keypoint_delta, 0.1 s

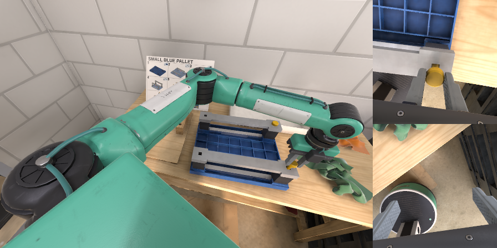R 603 376 75, 0 100 0, 78 0 -63, 110. L 379 464 263, -1 100 1, 97 1 -24, 26. Base. Head 39 46. Camera 1421, 0 72 70, 100 0 0

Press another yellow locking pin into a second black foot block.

R500500500500500500500500500 L500519500475500506526501493
